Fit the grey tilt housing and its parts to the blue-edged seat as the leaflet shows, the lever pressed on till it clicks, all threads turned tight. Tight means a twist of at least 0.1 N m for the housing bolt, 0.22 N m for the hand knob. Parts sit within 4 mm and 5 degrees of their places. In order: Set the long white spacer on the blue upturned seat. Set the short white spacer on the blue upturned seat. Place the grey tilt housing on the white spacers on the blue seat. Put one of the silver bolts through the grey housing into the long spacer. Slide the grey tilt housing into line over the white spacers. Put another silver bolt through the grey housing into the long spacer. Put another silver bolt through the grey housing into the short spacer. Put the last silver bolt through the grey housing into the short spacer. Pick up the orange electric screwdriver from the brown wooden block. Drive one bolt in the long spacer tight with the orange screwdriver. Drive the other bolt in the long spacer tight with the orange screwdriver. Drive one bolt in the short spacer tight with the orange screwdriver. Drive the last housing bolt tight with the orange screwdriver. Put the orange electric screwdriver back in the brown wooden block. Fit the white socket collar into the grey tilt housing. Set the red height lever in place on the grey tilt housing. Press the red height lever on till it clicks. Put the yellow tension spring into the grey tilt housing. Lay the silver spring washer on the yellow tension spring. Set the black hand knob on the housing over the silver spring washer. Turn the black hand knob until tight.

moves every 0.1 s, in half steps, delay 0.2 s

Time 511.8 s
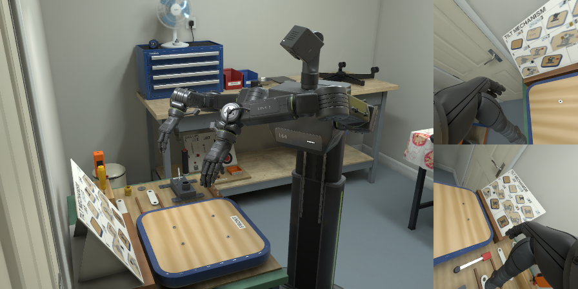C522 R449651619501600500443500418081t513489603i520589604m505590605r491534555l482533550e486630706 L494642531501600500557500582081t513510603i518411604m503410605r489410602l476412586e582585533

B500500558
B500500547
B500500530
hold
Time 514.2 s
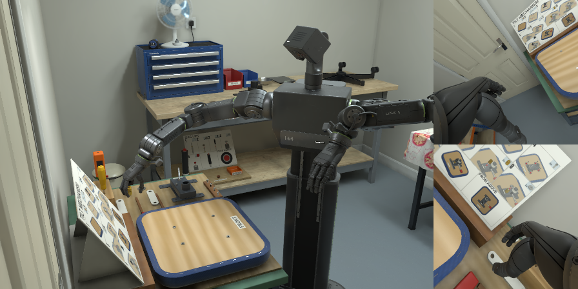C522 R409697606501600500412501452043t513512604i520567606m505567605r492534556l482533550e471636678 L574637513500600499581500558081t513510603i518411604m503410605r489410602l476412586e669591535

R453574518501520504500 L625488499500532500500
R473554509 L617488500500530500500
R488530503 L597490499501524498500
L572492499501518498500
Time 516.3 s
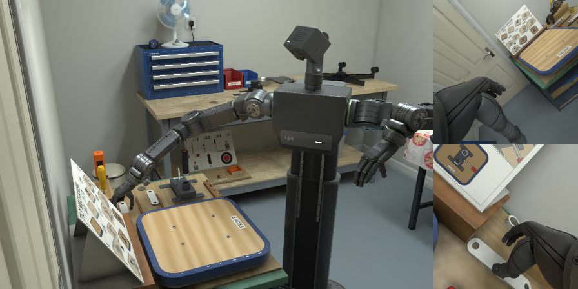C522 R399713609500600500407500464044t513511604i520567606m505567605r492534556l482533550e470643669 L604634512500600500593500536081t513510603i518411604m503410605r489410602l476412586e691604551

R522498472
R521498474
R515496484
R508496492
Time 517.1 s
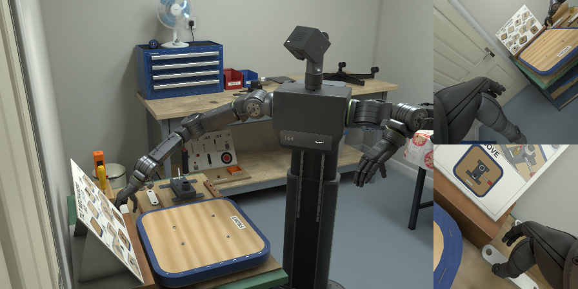C522 R404712603500600500407500464044t513511604i520567606m505567605r492534556l482533550e470645668 L604634512500600500593500536081t513510603i518411604m503410605r489410602l476412586e691604551

R497506513
R495516520500500498500
R491526523
R493534520
R496534515
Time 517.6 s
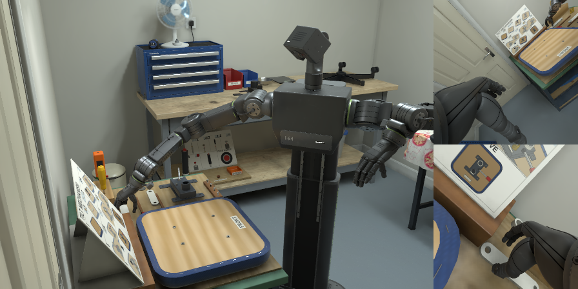C522 R403715605500600500407500464044t513511604i520567606m505567605r492534556l482533550e470646668 L604634512500600500593500536081t513510603i518411604m503410605r489410602l476412586e691604551

R498528511
R499520506
hold
hold
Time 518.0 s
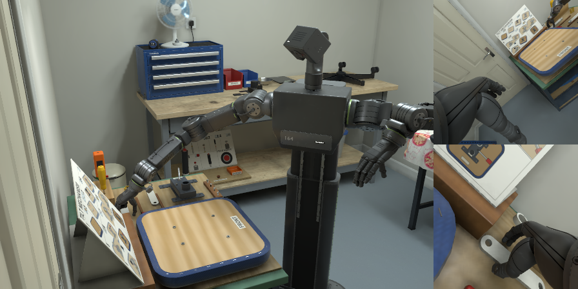C522 R402720607501600500407501464044t513511604i520567606m505567605r492534556l482533550e471648667 L604634512500600500593500536081t513510603i518411604m503410605r489410602l476412586e691604551

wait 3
Rt500505500i500495500m500496501
hold
Rt500505500i500495500m500495500
Rt500504500i500494500m500494500
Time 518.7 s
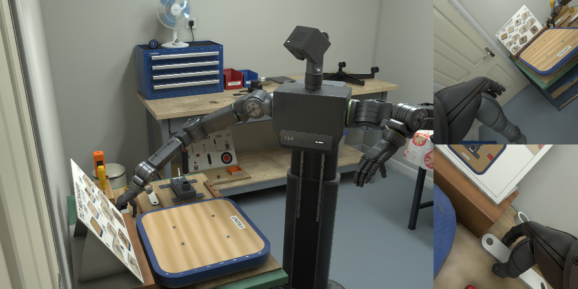C522 R402721607501600500407501464040t513513604i520566606m505566605r492534556l482533550e472649666 L604634512500600500593500536081t513510603i518411604m503410605r489410602l476412586e691604551

Rt500504500i500494500m500494500
Rt500504500i500494500m500495500
Rt500499500
Rt501513497i499494498m500494498r500500499l500500499
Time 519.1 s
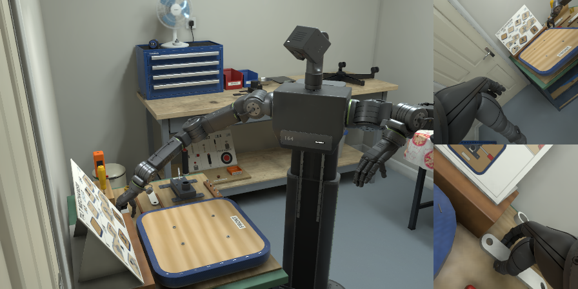C522 R402720607500600500407501464030t513517605i520560606m505560606r492534556l482533550e472649667 L604634512500600500593500536081t513510603i518411604m503410605r489410602l476412586e691604551

Rt502527491i499488496m499489495r500500497l500500498
Rt504537485i498484494m499485493
Rt504534486m499485493l501500498
Rt504534486i498482494m500483493r500500498l501500498
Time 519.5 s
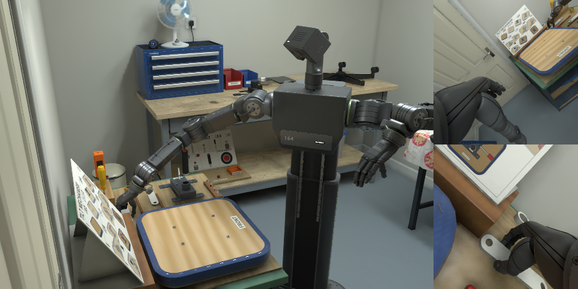C522 R402721607501600500407501464027t513519604i520558605m505558605r492534554l482533549e472649666 L604634512500600500593500536081t513510603i518411604m503410605r489410602l476412586e691604551

R502494501r500500498
R502488501r500500498l500500498e495486503
R502470501
R500448502r500500498l500500498
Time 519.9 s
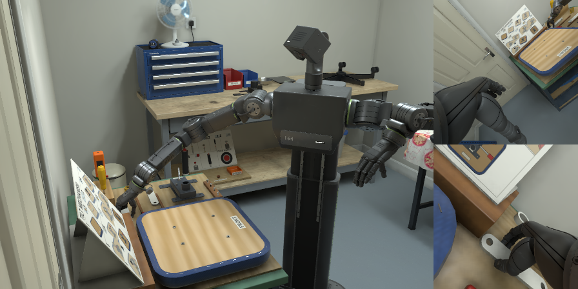C522 R402720607501600500407501464026t513519604i520558605m506558605r492534552l483533546e471648667 L604634512500600500593500536081t513510603i518411604m503410605r489410602l476412586e691604551

R500420502
R503396503
R510386500498492500500r500501498l500501499
R525390494500482500500e497432540
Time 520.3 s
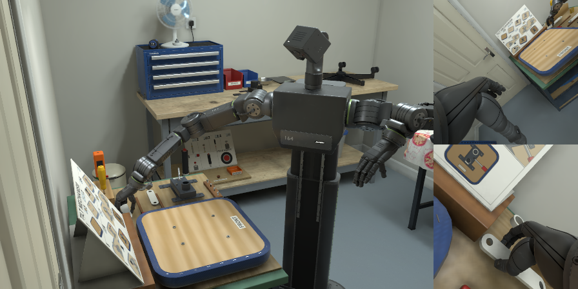C522 R402712607500600500407500464026t513519604i520558605m506558605r492533550l482533545e469639670 L603634512500600500593499536081t513510603i518411604m503410605r489410602l476412586e691604551

R545410489500466500500e512474542
R565434488500448500500
R578454491500434500500
R584466492500426500500r499501499l500501499
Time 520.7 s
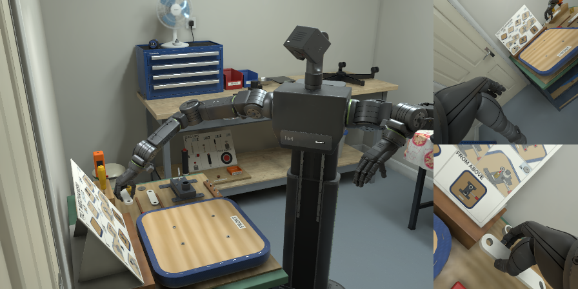C522 R406695606500600500411500454026t513519604i520558605m506558605r492534548l482534544e470632677 L604634512500600500593499536081t513510603i518411604m503410605r489410602l476412586e691604551

R590474490498422500500
R592478488498422500500e533528533
R592480488498420500500e526528523
R591480486498420500500
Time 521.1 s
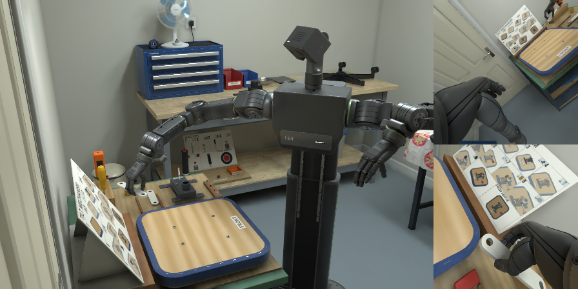C522 R419690604500600500437500423026t513519604i520558605m506558605r491535547l482535543e476636684 L604634512500600500593500536081t513510603i518411604m503410605r489410602l476412586e691604551

R591482486500420500500
R591484486500420500500
R591486484500420498500
R589486485498420499500
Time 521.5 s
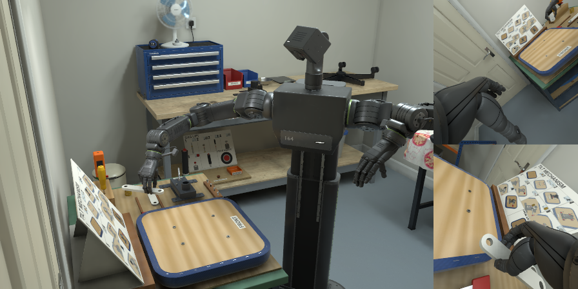C522 R434687601499600500476500403026t513519604i520558605m506558605r491535547l482535543e478639686 L604634512500600500593499536081t513510603i518411604m503410605r489410602l476412586e691604551

R586490483498420499500
R586494481500420498500e478486478
R583500478500420498500e470476470
R579506477500420500500t505534486r500501499e464468461
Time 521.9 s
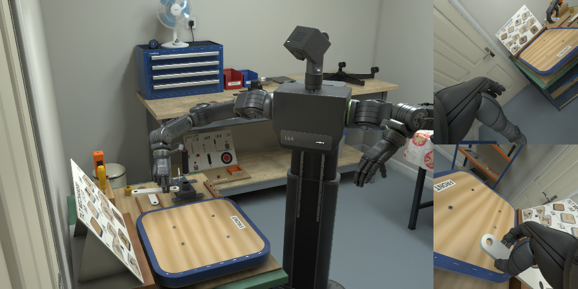C522 R448685598499600499520499402026t513519604i520558605m506558605r491535547l482535543e477638685 L604634512500600500593500536081t513510603i518411604m503410605r489410602l476412586e691604551

R576510475500420500500
R574512474500420500500
R575514471500420498500
R573514472500420498500e438364396
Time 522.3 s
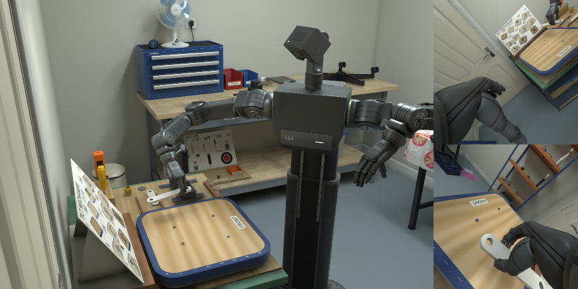C522 R461686594500600499561500421026t514519604i520558605m506558605r491536547l482535543e470632678 L604634512500600500593500536081t513510603i518411604m503410605r489410602l476412586e691604551

R568514475500422500500e442328362
R564516476500424502500
R566520474500424502500
R573524470500422500500
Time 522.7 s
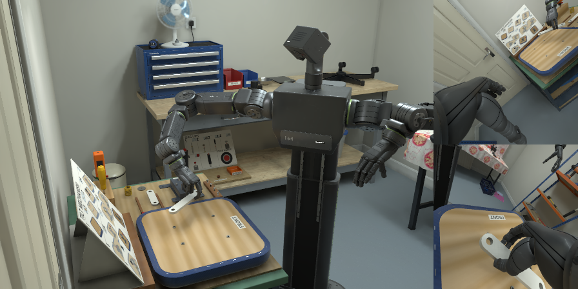C522 R472688589500600500589500455026t514519604i520558605m506558605r491536547l482535543e461609659 L603634512501600500593499536081t513510603i518411604m503410605r489410602l476412586e691604551

R574524468500420498500
R573524470500420498500
R565526472498426500500e515494373 L500498502
R558530476498436500500e524488377
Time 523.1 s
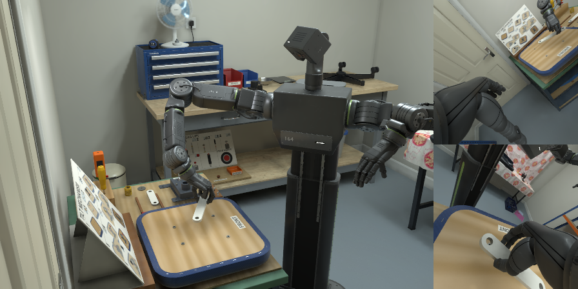C522 R483692584500600500600500497026t514519604i520558605m506558605r491536547l482535543e460602636 L604634512501600500593499536081t513510603i518411604m503410605r489410602l476412586e691604551

R543532481498452500500e530482388
R529532491500470500500e533478406
R514524497e527482434
R504514501500494500500
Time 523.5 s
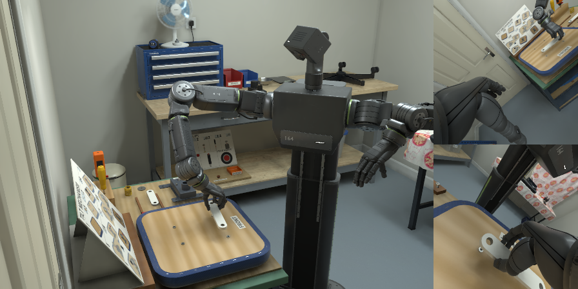C522 R492697580499600500595501532026t514519604i520558605m506558605r491536547l482535543e464599618 L604634511500600500593499536081t513510603i518411604m503410605r489410602l476412586e691604551

hold
hold
hold
hold
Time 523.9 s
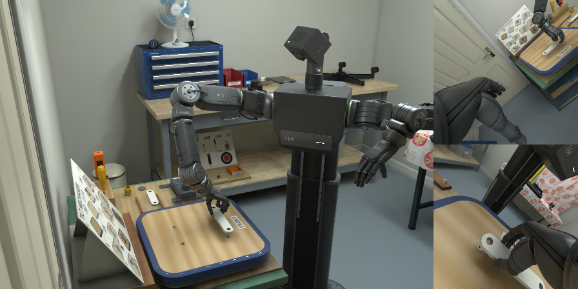C522 R493700579499600500593500536026t514519604i520558605m506558605r491536547l482535543e466598613 L604634512500600500593500536081t513510603i518411604m503410605r489410602l476412586e691604551

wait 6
R499500502
hold
hold
hold
R499502504495500497500e499502502
R497504505493500496500e499502502
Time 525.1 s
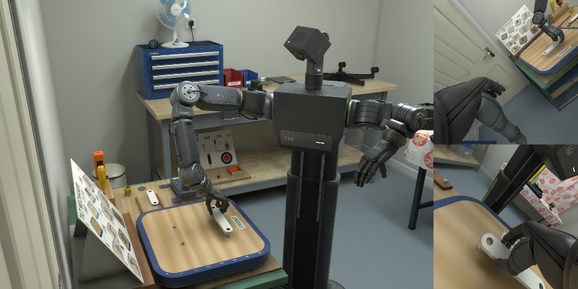C522 R493700580499600500593500536026t514519604i520558605m506558605r491536547l482535543e465598613 L604634512500600500593500536081t513510603i518411604m503410605r489410602l476412586e691604551

R497510505e504498491
R499514504e512494474
R499518504e519494460
R500518502e524490455
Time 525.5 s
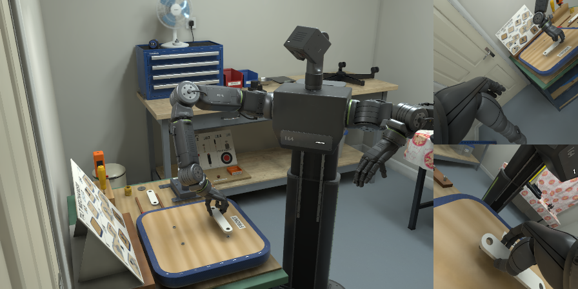C522 R493701580502600497593500536026t514519604i520558605m506558605r491536547l482535543e466598612 L604634512500600500593500536081t513510603i518411604m503410605r489410602l476412586e691604551

Re519494467
R500506502
hold
hold
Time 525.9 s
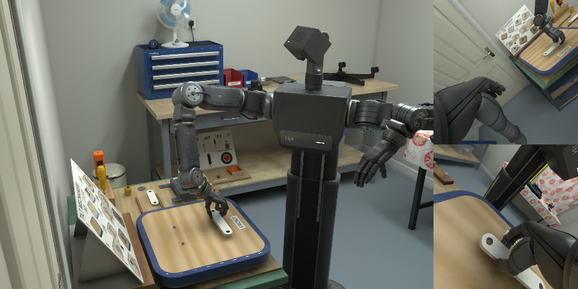C522 R493704580501600497593500536026t514519604i520558605m506558605r491536547l482535543e469596607 L604634511500600500593500536081t513510603i518411604m503410605r489410602l476412586e691604551

hold
Rt503534485
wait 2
R500498502 L500502502
R500496502e502500500 L501510504e500506498
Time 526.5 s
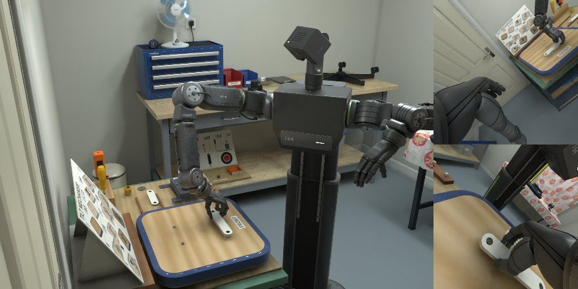C522 R493704580501600497593500536026t514519604i520558605m506558605r491536547l482535543e469596607 L604634511500600500593500536081t513510603i518411604m503410605r489410602l476412586e691604551

Re503502503 L501520504e500518498
Re504506509 L500530502e498530499
Re503510514 L500536502e498538499
R500500502e503512514 L500538502e498540499
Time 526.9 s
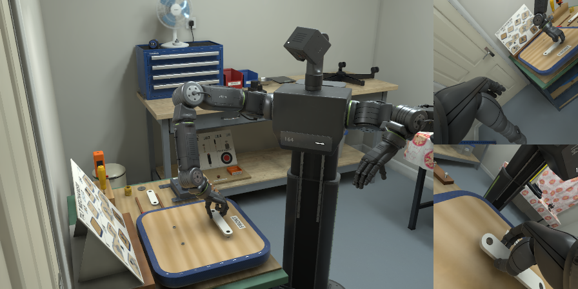C522 R493704580501600497593500536026t514520604i520558605m506558605r491536547l482535543e469596607 L604636512500600500593500536081t513510603i518411604m503410605r489410602l476412586e691606551

Re503512512 L500536502e498536499
Re502510508 L500530502e500530498
hold
hold
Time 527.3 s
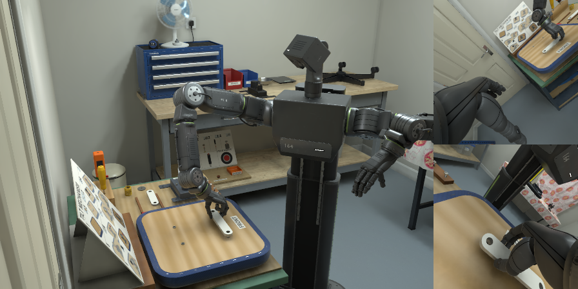C522 R493704580501600497593500536026t514520604i520558605m506558605r491536547l482535543e470598610 L604643511500600500593500536081t513510603i518411604m503410605r489410602l476412586e691613551

hold
hold
R500502500
R500502500501500498500e493516506
R500506500e490522509
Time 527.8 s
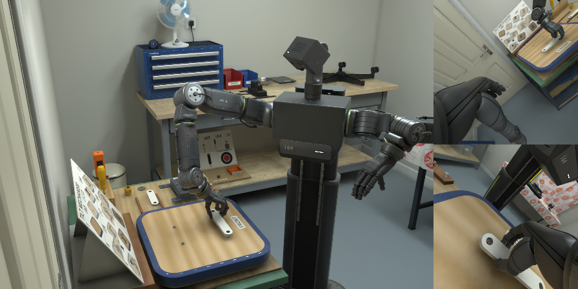C522 R493704580501600497593500536026t514520604i520558605m506558605r491536547l482535543e470598610 L604644511500600500593500536081t513510603i518411604m503410605r489410602l476412586e691614551

R500510502
R500512502
R500512502e491518506
R500510502e490518509
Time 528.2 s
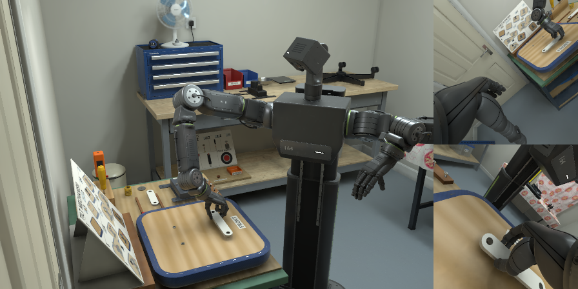C522 R493705580503600498593498536026t514520604i520558605m506558605r491536547l482535543e468601611 L604644511500600500593500536081t513510603i518411604m503410605r489410602l476412586e691614551

R500508502498502500500e490518511
Re494510508
hold
hold
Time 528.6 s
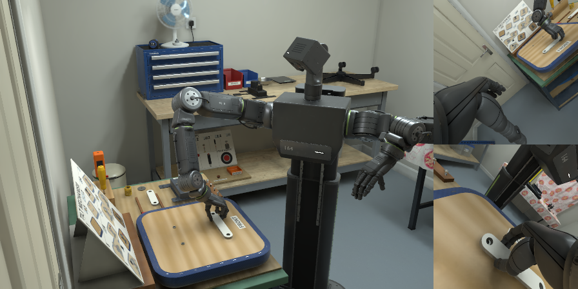C522 R493707580502600498593499536026t514520604i520558605m506558605r491536547l482535543e467603613 L604644511500600500593500536081t513510603i518411604m503410605r489410602l476412586e691614551

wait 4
Rt501518495i499491498m499491497
R500500502t501500500i500499500m500499500e497508503
Rt500499500i500501500m500501500e495508505
Rt500499500i500502500m500502500
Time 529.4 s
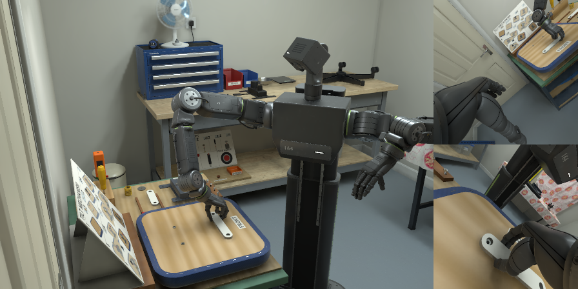C522 R493707580502600497594499535028t513518604i520558605m506558605r491536547l482535543e467604613 L604644511500600500593500536081t513510603i518411604m503410605r489410602l476412586e691614551

Rt500499500i500503500m500502500
Rt500498500i500503500m500503500
Rt500492500i500509500m500508500r500499503l500500502
Rt499491500i499511500l500499502
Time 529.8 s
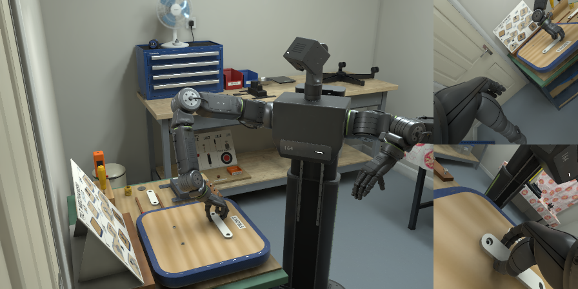C522 R493707580502600497594499535032t513517604i520561605m506561605r491536547l482535543e466604614 L604644511500600500593500536081t513510603i518411604m503410605r489410602l476412586e691614551

Rt499491500i499511500m499505500r500498506l501498505
Ri499508500l500499503
Rr500500503
Rt500501500i500499500r500500503l500500503
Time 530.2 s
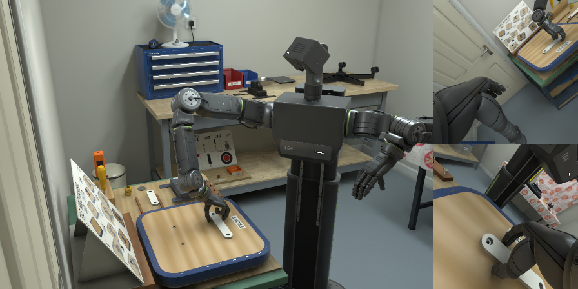C522 R493707580502600497594499535050t513508604i519572605m506568605r491534552l482533547e466604614 L604644511500600500593500536081t513510603i518411604m503410605r489410602l476412586e691614551

Rt500503500i501496500r500500503
hold
R500494502t500502500i500499500
R500486502t501511499i500496500m500495499r500500499e497498511
R500472502500502500500t501521497i499491500m500490498r500500497l501500498e494492524
